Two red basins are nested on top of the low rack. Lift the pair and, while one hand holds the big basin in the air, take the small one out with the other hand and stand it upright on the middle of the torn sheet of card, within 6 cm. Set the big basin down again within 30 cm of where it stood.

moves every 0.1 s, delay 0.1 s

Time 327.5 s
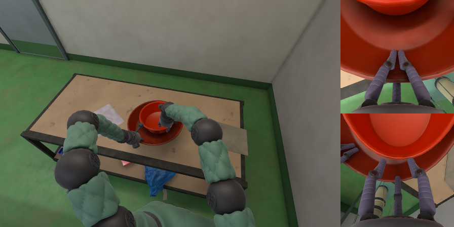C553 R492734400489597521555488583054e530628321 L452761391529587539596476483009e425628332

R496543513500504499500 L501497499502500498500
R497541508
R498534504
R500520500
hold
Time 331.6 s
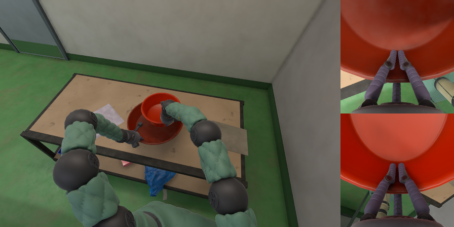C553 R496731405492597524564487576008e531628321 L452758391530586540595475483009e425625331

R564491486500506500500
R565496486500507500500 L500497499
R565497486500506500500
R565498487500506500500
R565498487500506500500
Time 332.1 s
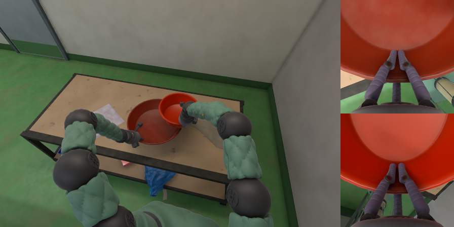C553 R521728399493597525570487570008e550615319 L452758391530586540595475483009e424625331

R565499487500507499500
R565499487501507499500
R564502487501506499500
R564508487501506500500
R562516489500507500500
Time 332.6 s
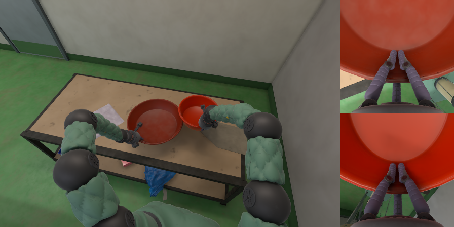C553 R553729394496597526577487562008e568610316 L451758391530586540595475483009e424626331

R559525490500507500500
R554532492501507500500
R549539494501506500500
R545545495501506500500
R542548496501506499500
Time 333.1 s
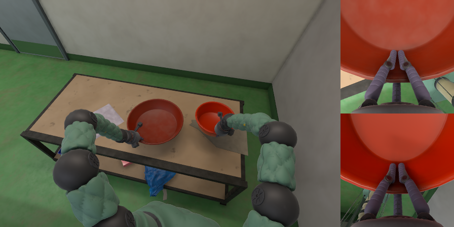C553 R577743390498597525583488554008e582619314 L451758391530586540595475483009e424626331

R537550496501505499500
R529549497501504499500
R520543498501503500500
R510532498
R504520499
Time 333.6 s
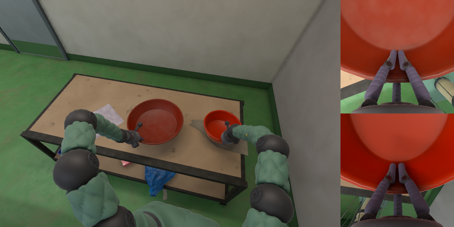C553 R591766389500597525587488548008e588640314 L451758391530586540595475483009e424626331

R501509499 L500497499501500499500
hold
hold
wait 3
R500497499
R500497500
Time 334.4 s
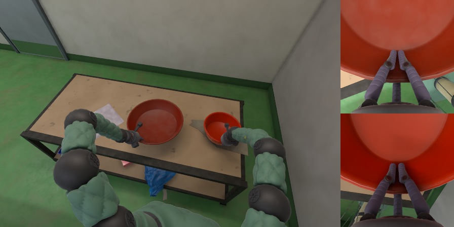C553 R591770389500597525587487548008e588646314 L451758391530587540595475483009e424625331

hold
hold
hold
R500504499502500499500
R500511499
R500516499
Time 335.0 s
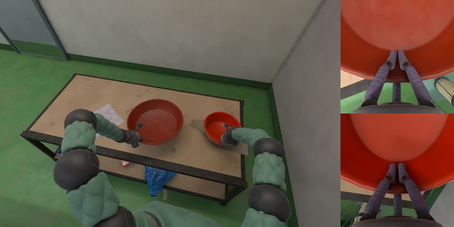C553 R591770390500597526587487548008e588646314 L451758391530587540595475483009e424625331

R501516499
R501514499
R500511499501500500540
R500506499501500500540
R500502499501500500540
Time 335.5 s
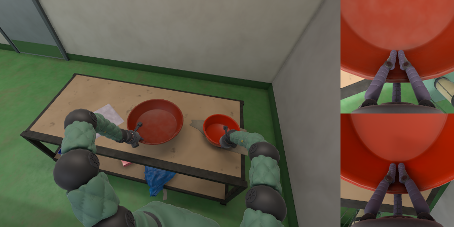C553 R591777389501597526587486548008e587653314 L451758391530587540595475483009e424625331

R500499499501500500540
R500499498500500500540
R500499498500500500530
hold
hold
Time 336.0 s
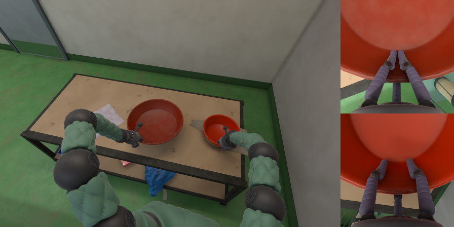C553 R591778390501596527587486548051e587654314 L451758391530587540595475483009e424625331

hold
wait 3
R500490496 L498502505502500500500
R500481494 L495509512
R500466491 L491518523503501501500
R499456487500500500533 L489527530503501501500
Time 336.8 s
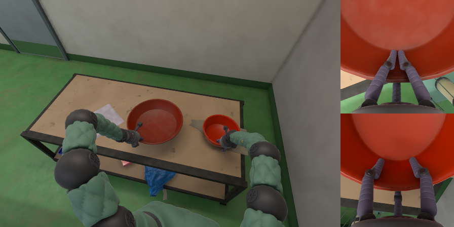C553 R591776389501596527587486548062e587651314 L450760393530587540595476483009e423627333

R499446484 L488534532503501502500
R500441482 L488538529503501501500
R500442482 L492535519
R500448484 L495528509503500500500
R499459487 L499519502
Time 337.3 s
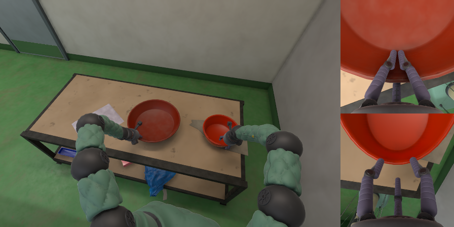C553 R591754383502596527587485548068e592627310 L446776405528587541596478480009e423644340

R499471490 L500514500499500502540
R500484494 L500507500499500501540
L500503500500500501540
L501501497500500500540
L501498498500500500535
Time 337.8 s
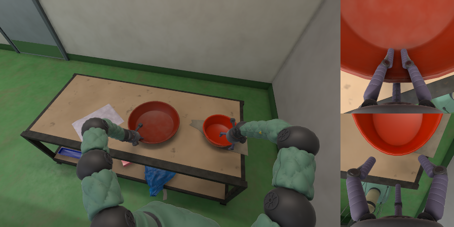C553 R591742380501596527587486548095e592616307 L445783406527587541596479481027e424651341

L501497498500500500500
L501498498
hold
hold
hold
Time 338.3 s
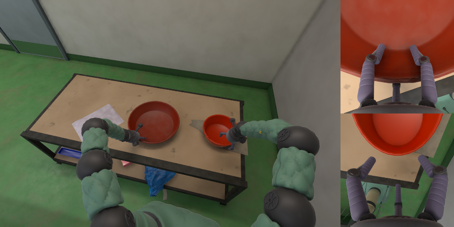C553 R591742380501596527587486548095e592616307 L445782406527587541596480481062e424651341

hold
hold
L501499497
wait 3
L499492495
L496483491
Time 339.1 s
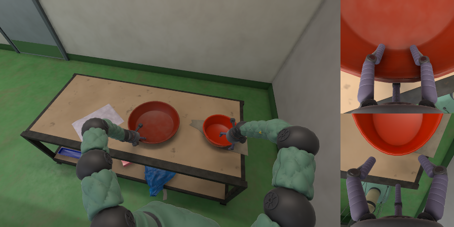C553 R591742380501596527587486548095e592616307 L445783406527587541596480480062e424651341

L492469486
L489458480500500500533
L486450476e484449489
L485446474
L486447474
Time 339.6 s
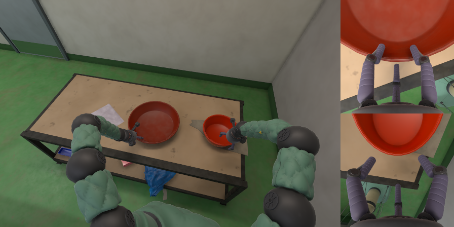C553 R591742380501596527587486548095e592616307 L441770400527587541596480481062e420637337

L488452476
L491463481
L494474487
L498486492
hold
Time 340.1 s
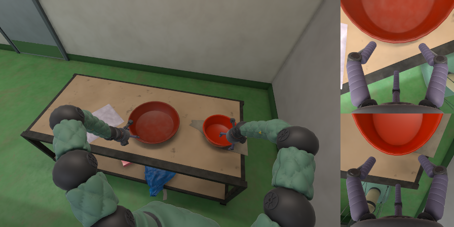C553 R591743380501596527587486548095e592616308 L436752392527587541596480481095e415618331

hold
hold
hold
hold
hold
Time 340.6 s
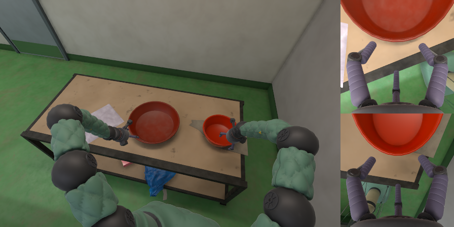C553 R591742380501596527587486548095e592616307 L435750391527587540596480480095e415617330

L500498499
hold
hold
hold
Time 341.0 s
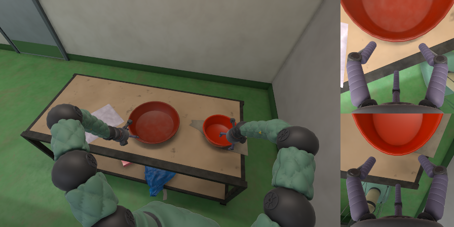C553 R591743380501596527587486548095e592616307 L435750391527587540596480480095e415617330

hold
L501498499
done
